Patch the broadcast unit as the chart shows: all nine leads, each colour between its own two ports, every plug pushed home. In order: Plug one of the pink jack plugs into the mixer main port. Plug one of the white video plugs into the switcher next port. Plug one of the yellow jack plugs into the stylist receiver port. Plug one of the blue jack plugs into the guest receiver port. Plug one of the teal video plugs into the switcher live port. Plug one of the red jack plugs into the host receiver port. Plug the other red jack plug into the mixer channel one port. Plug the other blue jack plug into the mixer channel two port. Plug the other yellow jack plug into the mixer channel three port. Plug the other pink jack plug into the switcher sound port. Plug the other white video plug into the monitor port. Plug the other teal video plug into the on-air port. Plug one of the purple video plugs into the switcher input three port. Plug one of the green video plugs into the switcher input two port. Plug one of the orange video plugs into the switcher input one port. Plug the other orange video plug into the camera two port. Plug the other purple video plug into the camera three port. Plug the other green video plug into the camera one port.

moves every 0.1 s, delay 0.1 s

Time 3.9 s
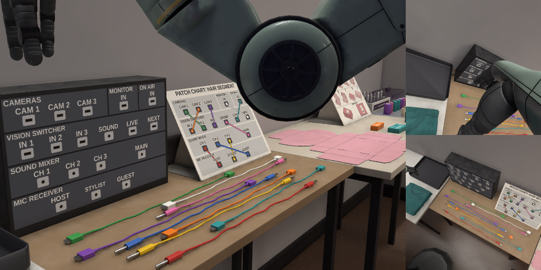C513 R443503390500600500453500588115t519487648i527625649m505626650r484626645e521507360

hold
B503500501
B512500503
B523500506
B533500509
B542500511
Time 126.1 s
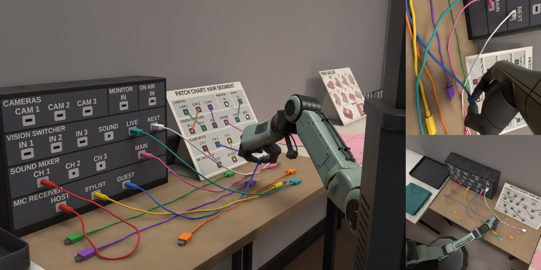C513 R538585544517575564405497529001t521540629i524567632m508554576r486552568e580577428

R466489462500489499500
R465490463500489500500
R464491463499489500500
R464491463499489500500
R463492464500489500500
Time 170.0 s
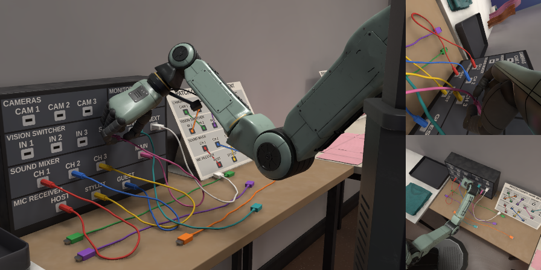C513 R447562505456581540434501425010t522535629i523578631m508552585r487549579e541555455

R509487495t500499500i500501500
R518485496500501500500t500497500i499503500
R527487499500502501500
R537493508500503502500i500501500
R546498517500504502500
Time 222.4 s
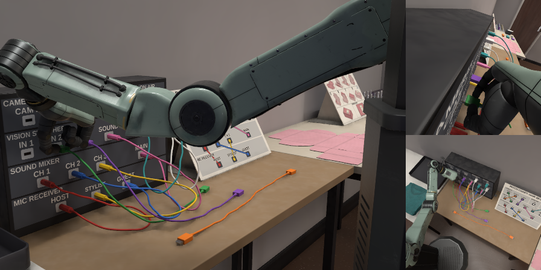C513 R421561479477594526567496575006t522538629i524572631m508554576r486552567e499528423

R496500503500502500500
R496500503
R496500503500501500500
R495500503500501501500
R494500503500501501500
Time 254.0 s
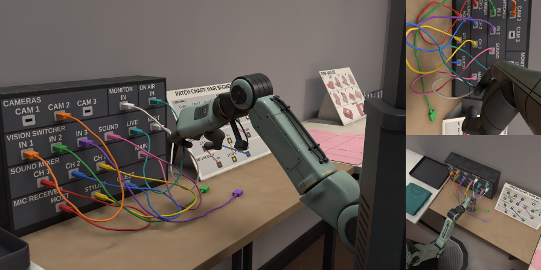C513 R501570512511567574402495519014t522533628i523580630m508552589r487548580e577578416

R533536517502515499500
R531538516502514499500
R527539515501513499500
R519535511501510499500
R512528507501506499500
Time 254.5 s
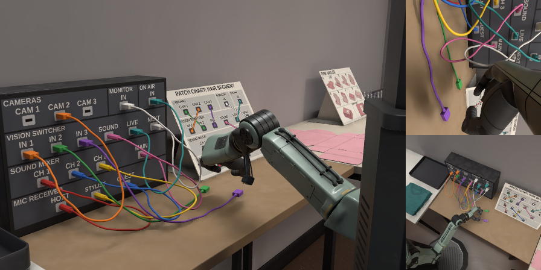C513 R519590520531565569410495544014t522533628i523580630m508552589r487548580e584579410

R506516502
R502505500
hold
hold
R504505508500498500500
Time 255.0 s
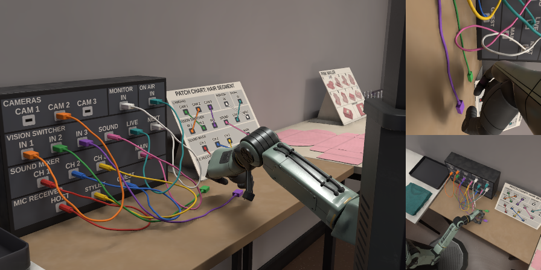C513 R521596521533564569412496547014t522533628i523580630m508552589r487548580e585579408

R508510516500495500500
R509513516500495500500
R507513512500497500500
R504513506500498500500
R501513502t500501500i500499500
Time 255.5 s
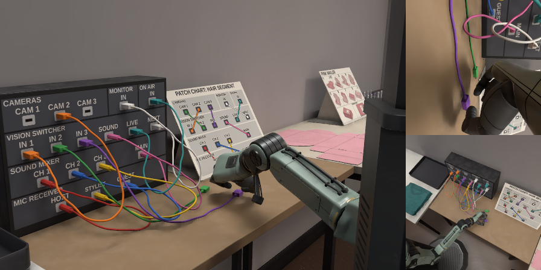C513 R524601528529565571409496541014t522533628i523580630m508552589r487548580e585579409

R500509501t500505500i501496500
R500504500
Ri500496500
Ri500496500
Ri500496500
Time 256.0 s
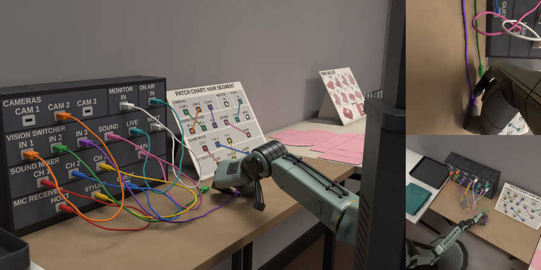C513 R524605528528564571409496540008t521537628i524576630m508552589r487548580e585579409

Rt501499499i500499499
Rt501505497i501494497m500500498r500500497
R500500500t502511495i502489494m500500496r500500496
Rt502512495i502488494
Rt502509497i502491497m500500496r500500496
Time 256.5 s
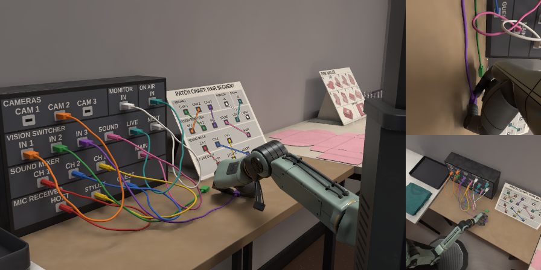C513 R524605528528565571409496541006t522538627i524573629m508553586r487548576e585579409

Rt501505499i501495499m500500496
Rm500500496r500500497
R500498500t501506498i501494498m500500496r500501497
R500489499t501508497i501493497m500500496r500501497
R500477495500498500500r500501497
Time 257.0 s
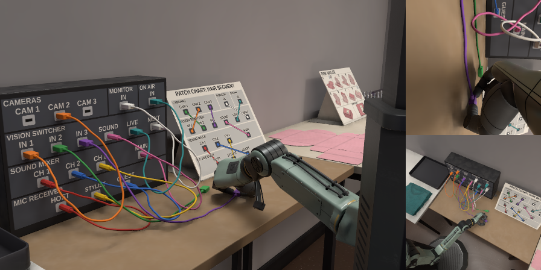C513 R524602528528564571409496540006t522538628i524573630m508553579r487549571e585579409

R498470483500494500500t501509496i501491496m500501497r500501497
R495468472500491499500t501510496i501490496
R489468465500488499500m500501498r500501498
R483469464500485500500t502513495i502488495r500502499
R477470467500484499500t502515493i502487493
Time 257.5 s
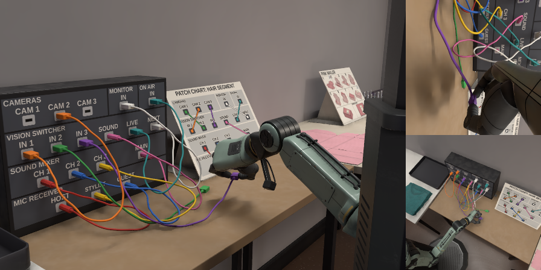C513 R519585513514564576402496522006t522538628i524573631m508554576r486551568e589579403

R472470470500484499500t502517492i503485492
R469471473499484500500t503519491i504483490
R466471477499484500500t503520490i504481489
R463472480499484500500
R460472483499484501500
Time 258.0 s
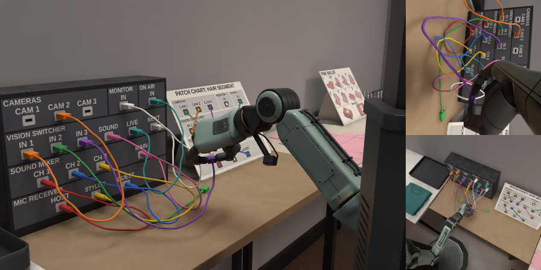C513 R500569499492563577400497491005t521538628i525573631m508554576r486552568e584579410

R458473485499484501500
R457475487499484500500
R456475490499484500500
R455476492499485501500
R454478495499486501500
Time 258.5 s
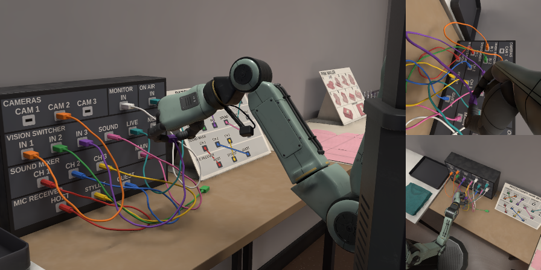C513 R476555492470564571407497463006t521538629i524573631m508554576r486552568e566575425

R453479496499486500500
R453479498499486501500
R452481501499487501500
R452484504499488501500
R453487506499489501500
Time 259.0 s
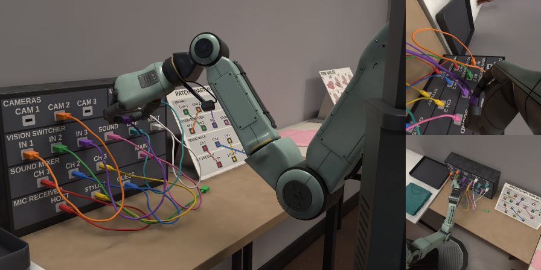C513 R451545490455564562418496443006t521538629i524573631m508554576r486552568e550568437

R461492508499492501500
R472496509500495501500
R486499506
hold
R499500500t504518491i503483490
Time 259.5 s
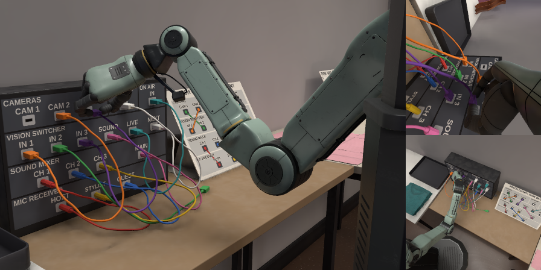C513 R436542494448565556424496435006t521538629i524573631m508554576r486552568e538559445

Rt504514493i502486492m500501499r500500499
Rt503510496i502490495m500501498
Rt503509496i502491495m500500499
Rt502509496
Rm500500501
